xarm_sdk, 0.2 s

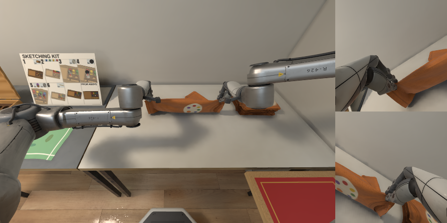R 636 -270 132, 34 7 -94, 94 0 34, 0, tips 17 41 136, 25 54 135, 6 56 136, -11 52 131. L 639 92 134, 35 -7 -94, -94 0 -35, 0, tips 17 -40 135, 26 -52 135, 6 -53 135, -11 -51 131. Base. Head 0 46. Camera 136 -1 560, 69 0 -72, 0 -100 0
right.set_servo_cartesian([636.2, -270.1, 131.9, 160.2, -4.0, 91.7])
right.set_gripper_position(0)
right.move_thumb(16.8, 40.9, 135.7)
right.move_index(24.6, 53.9, 135.5)
right.move_middle(6.4, 56.2, 135.6)
right.move_ring(-11.0, 51.7, 131.1)
left.set_servo_cartesian([639.1, 91.5, 134.4, -159.7, -3.9, -91.5])
left.set_gripper_position(0)
left.move_thumb(16.7, -39.8, 135.3)
left.move_index(26.0, -51.5, 134.8)
left.move_middle(5.9, -53.1, 135.4)
left.move_ring(-11.3, -51.2, 131.2)
base.move(0.0, 0.0, 0.0)
head.move(0.1, 46.1)

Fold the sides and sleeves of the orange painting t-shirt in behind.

right.set_servo_cartesian([610.2, -270.6, 108.8, 160.4, -4.0, 91.6])
right.set_gripper_position(4)
right.move_thumb(19.8, 63.2, 127.7)
right.move_index(22.9, 45.6, 131.5)
right.move_middle(5.8, 50.7, 133.1)
right.move_ring(-11.0, 52.2, 131.1)
left.set_servo_cartesian([612.9, 91.0, 111.6, -160.0, -3.8, -91.5])
left.move_thumb(18.7, -60.8, 128.3)
left.move_index(22.4, -42.8, 131.5)
left.move_middle(5.7, -48.0, 132.8)
left.move_ring(-11.3, -51.6, 131.4)
base.move(0.0, 0.2, 0.0)
